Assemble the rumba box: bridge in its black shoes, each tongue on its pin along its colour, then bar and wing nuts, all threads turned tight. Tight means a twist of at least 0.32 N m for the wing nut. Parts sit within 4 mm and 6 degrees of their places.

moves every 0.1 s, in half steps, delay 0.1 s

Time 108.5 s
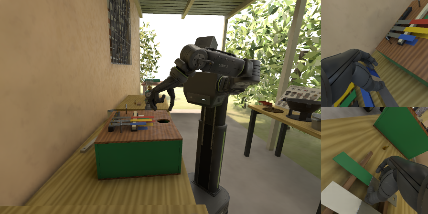C515 R474615606500600501503501400025t513514590i513565592m505536562r492534556l482533550e530530644 L501537390500600500599500486041t513488604i520434605m506435605r492466555l482468550e588505417

hold
hold
hold
R503506499
R503512499498498499500
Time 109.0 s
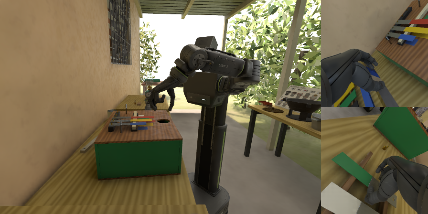C515 R474615605500600501503501400025t513514590i513565592m505536562r492534556l482533550e529530644 L501537390500600500599500486041t513488604i520434605m506435605r492466555l482468550e588505417

R503518499
R503520499
R503514499
hold
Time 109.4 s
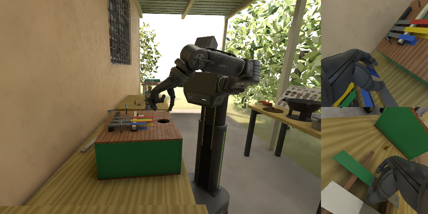C515 R474618605500600500503500400025t513514590i513565592m505536562r492534556l482533550e528531644 L501537390500600500599500486041t513488604i520434605m506435605r492466555l482468550e588505417

hold
Rt500502500i500497500l501500500
Rt501504500i501495500
Ri501495500
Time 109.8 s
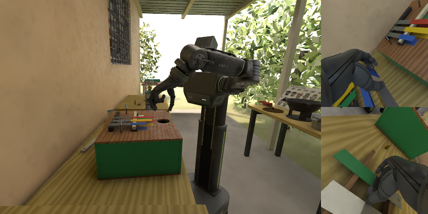C515 R474619605500600500503500400023t513515590i513564592m505536562r492534556l482533550e528532644 L501537390500600500599500486041t513488604i520434605m506435605r492466555l482468550e588505417

Rt501503500i501495500
Rt500502500i500495500
Rt500502500i500495500
Rt500499500i500499499
